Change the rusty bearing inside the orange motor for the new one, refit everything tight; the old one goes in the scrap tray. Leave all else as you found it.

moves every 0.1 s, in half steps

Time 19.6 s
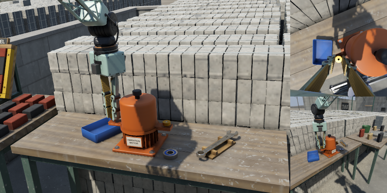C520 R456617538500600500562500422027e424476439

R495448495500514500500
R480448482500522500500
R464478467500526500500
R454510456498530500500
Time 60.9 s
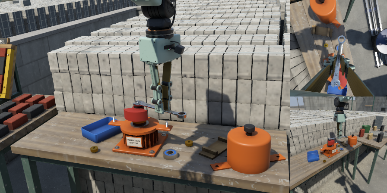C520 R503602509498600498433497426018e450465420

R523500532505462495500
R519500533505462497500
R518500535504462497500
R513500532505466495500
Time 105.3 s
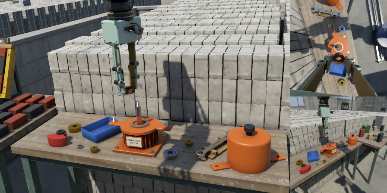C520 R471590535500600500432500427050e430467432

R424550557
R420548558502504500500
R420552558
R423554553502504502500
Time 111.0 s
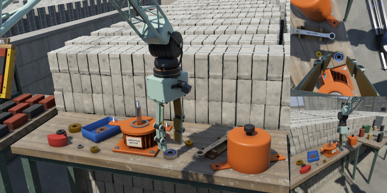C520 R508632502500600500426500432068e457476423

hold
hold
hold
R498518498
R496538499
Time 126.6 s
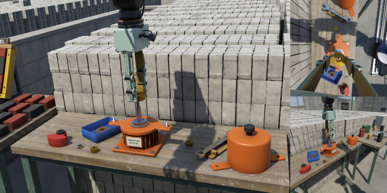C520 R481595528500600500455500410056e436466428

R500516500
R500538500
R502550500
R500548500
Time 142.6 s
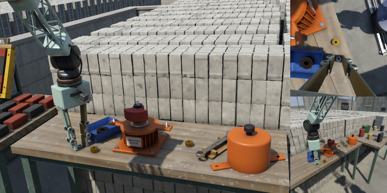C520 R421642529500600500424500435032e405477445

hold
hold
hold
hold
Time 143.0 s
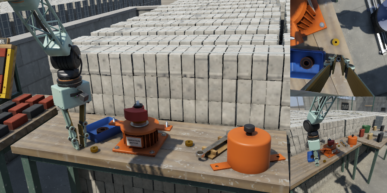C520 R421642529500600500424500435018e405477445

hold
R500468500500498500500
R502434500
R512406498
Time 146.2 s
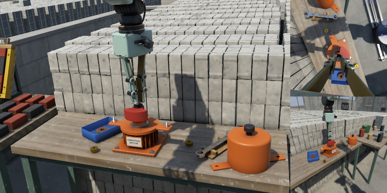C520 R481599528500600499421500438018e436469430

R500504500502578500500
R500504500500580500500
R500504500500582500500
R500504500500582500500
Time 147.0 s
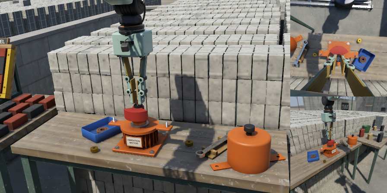C520 R481600528500600500414500551018e436468430

R500504500500560500500
R500504500500528500500
hold
hold
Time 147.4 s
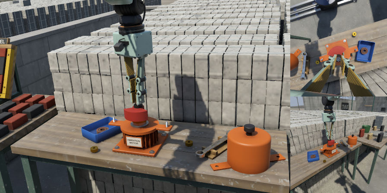C520 R481600528500600500431500572018e436468429

R500504500500500500510
R500504500500500500508
hold
hold
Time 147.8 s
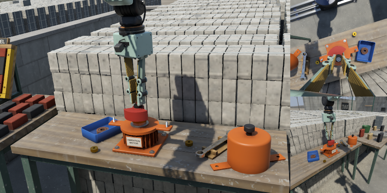C520 R481600528500600500431500572026e436469430

R497498496
R486504482
R483506475
R503502493
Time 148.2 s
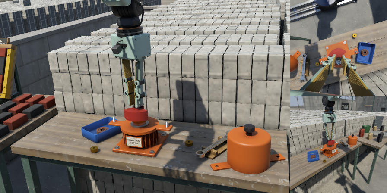C520 R479601525500600500431500572026e435465428

R528502517
R537504529
R535504530
R516502525
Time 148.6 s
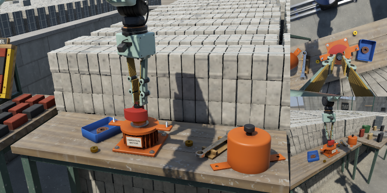C520 R484601530499600500430500572026e439472431

R497502517
R475498497
R467500478
R463500469
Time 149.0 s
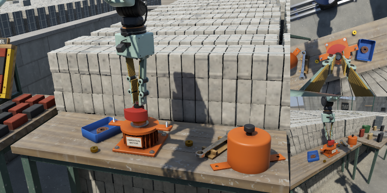C520 R481601530500600500431500572026e437470431

R469500470
R484500475
R507498482
R527500503
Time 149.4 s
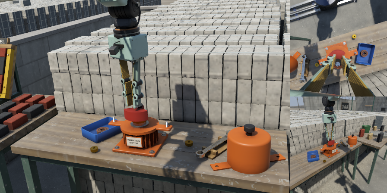C520 R478601524500600501430500572026e434464427

R533500522
R538502533
R535502531
R516502527
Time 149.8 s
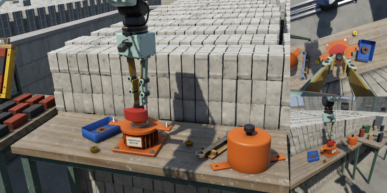C520 R484601530499600500430499572026e439473431

R497500515
R477500497
R467500478
R463498469
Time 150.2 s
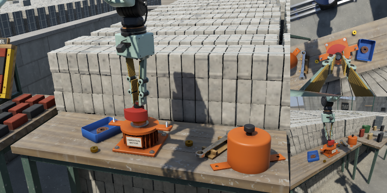C520 R481601530500600500431500572026e437471431

R467498468
R484498475
R509498484
R527500504
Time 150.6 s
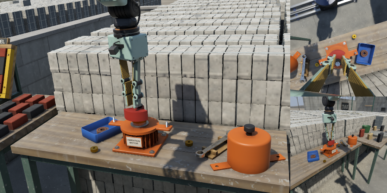C520 R478601525500600501430500572026e434464427

R533500522
R539502531
R535502531
R518502527
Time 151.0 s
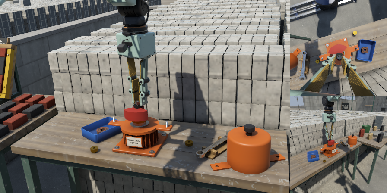C520 R484601530499600500430499572026e439472431

R495502515
R475500497
R467500478
R465498469
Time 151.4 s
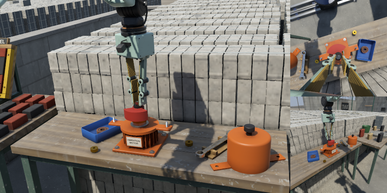C520 R481601530500600500431500572026e437471431

R467498468
R484498475
R507498484
R527502504
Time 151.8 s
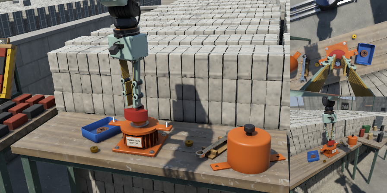C520 R478601525500600501430500572026e434464427

R533500522
R534502536
R530502535
R517502525
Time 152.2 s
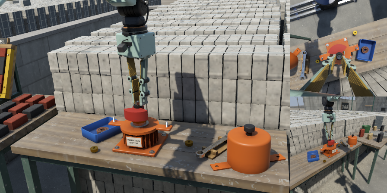C520 R484601531499600500430500572026e438473431

R506500509
hold
hold
hold
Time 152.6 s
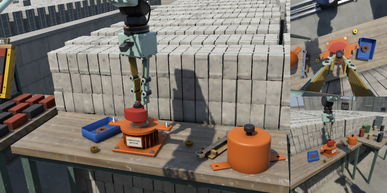C520 R485601532499600500431500572026e439474432

hold
R497500505
R491500506
R480500492
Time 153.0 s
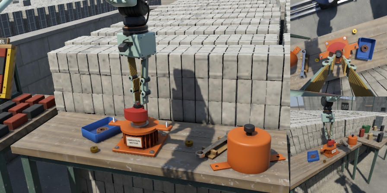C520 R484601532500600500431500572026e438474432

R470500476
R462498467
R467498468
R482498473
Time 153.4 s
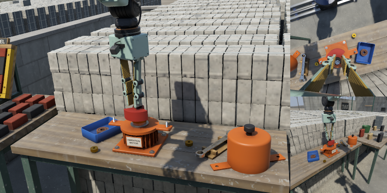C520 R477601526500600501430500572026e434466428

R507500482
R525500501
R533500522
R539500531
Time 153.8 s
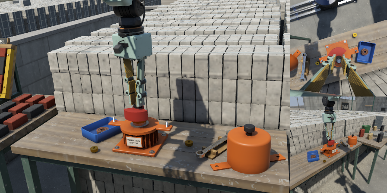C520 R481601527499600500430500572026e436467429

R537502531
R516502525
R498502519
R479500498
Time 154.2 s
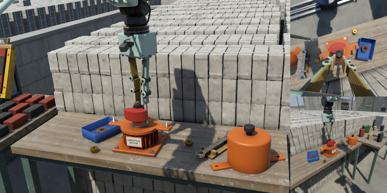C520 R484601532499600500431500572026e439474432

R469500480
R463498469
R467498468
R484498473
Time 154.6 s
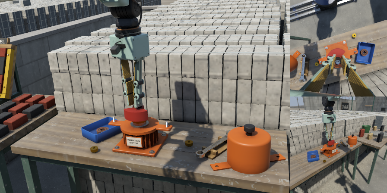C520 R477601526500600501431500572026e435466428

R505498483
R525500501
R533500522
R538502533
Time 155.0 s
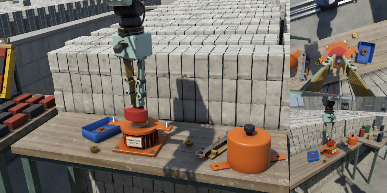C520 R481601528499600500430499572026e436467429

R537502531
R517502525
R497502517
R477500499
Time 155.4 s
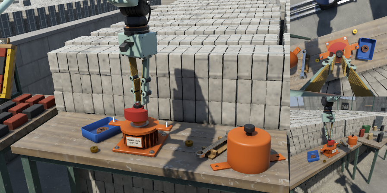C520 R484601532499600500431500572026e439474432

R467500480
R465498469
R467498470
R482498473
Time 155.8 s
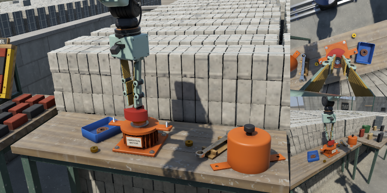C520 R477601526500600501431500572026e435466429

R507498482
R525500501
R533500522
R539502531
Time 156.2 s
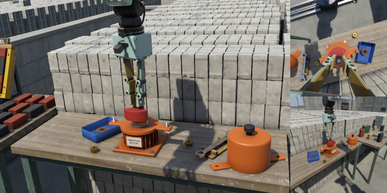C520 R481601527499600500430499572027e436467429

R537502531
R518502527
R500502518
R477500499
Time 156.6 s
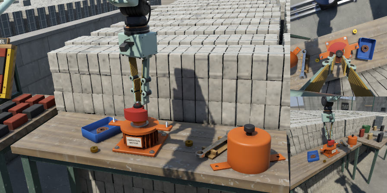C520 R484601532499600500431500572026e439474432

R467500478
R465498469
R467498470
R483498475
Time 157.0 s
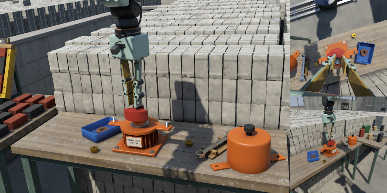C520 R477601526500600501431500572026e435466429

R504498481
R525500501
R533500522
R536502535
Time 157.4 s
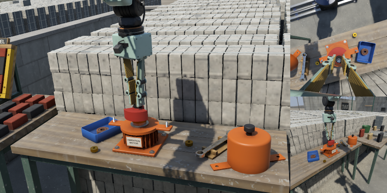C520 R481601527499600500430500572026e436467429

R530502537
R517502525
R506502509
hold
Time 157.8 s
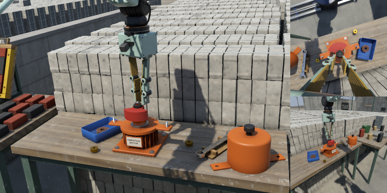C520 R485601531499600500431500572026e439474432

hold
hold
hold
R497500505
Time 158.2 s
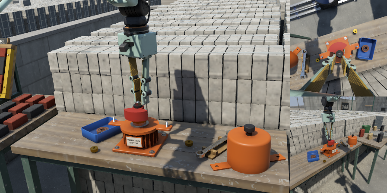C520 R485601532500600500431500572026e439473432

R491500506
R480500494
R471500478
R462498467
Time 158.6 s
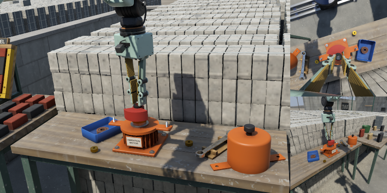C520 R481601529500600500431500572026e437471431

R465498469
R482500473
R502500481
R525500501
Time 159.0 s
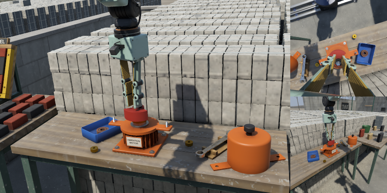C520 R478601524500600500430500572026e434464427

R533498520
R536500535
R530504537
R517502525
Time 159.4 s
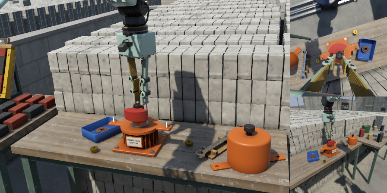C520 R484601531500600499430500572026e438472431

R506502509
hold
hold
hold
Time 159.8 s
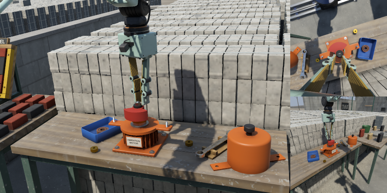C520 R485601532500600500431500572026e439474432

hold
R500472502
R504448499
R517436492
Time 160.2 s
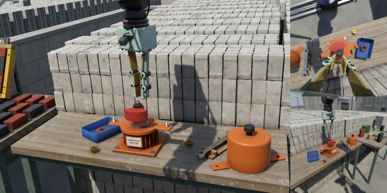C520 R485596532500600500431500572026e438471431

R534454485500500500504
R555490478
R568522472498500500507
R575546470
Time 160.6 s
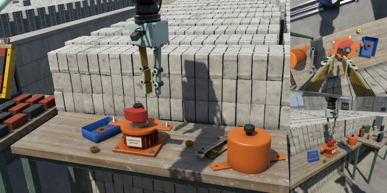C520 R497593527500600500431500572033e444471428

R579554467500500500504
R582552464
R582554464502500498503
R581554467
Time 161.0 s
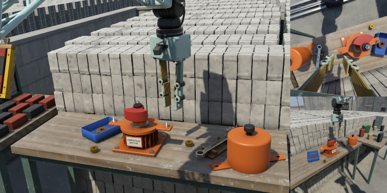C520 R515605520499600500430500572039e455478426

R581552467500500498504
R583554466
R583556466500502498503
R582554464
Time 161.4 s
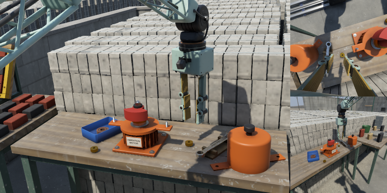C520 R532616513499600499431500572046e466488424

R581552467502500498500
R575550468
R562542473
R539526484
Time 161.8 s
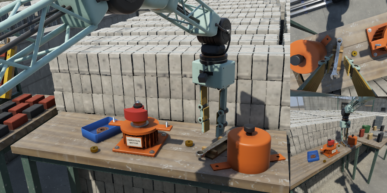C520 R547626506499600500431499572046e477499422

R517510494
R504500499
hold
hold
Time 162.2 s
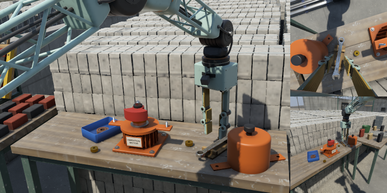C520 R548627506500600500431500572046e478500421

hold
R500524500500500500497
R498550500500500500490
R500562500
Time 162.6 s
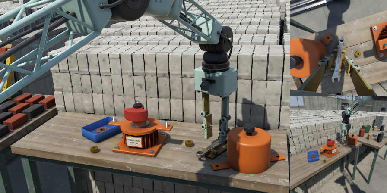C520 R548633506500600500431500572042e478502422

R498550500
R500528500
hold
hold
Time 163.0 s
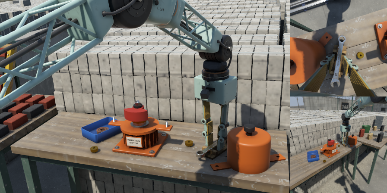C520 R548638506500600500431500572036e479506423

R500500500500500500464
hold
hold
hold
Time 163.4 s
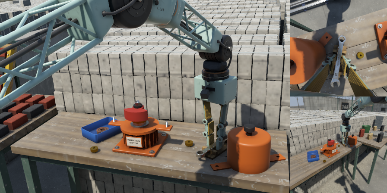C520 R548638506500600500431500572020e479506423

hold
hold
hold
hold
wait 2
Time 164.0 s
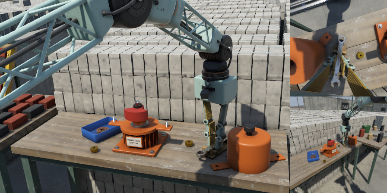C520 R548638506500600500431500572018e479506423

R500470500500498500500
R496436499500494500500
R485406497500488500500
R474404495500484500500
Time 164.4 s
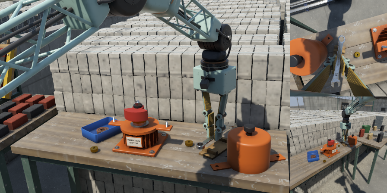C520 R547627506500600501427500569018e477498421

R457408491498482500500
R440416488498482500500
R423432485498482500500
R412446482498482502500
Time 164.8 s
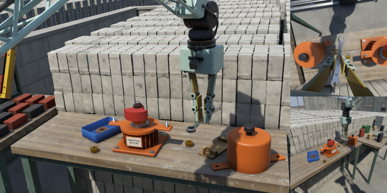C520 R535610503501600501419500559018e467477417

R406458481496482503500
R404464481496482503500
R402468480496482503500
R401466478496482503500
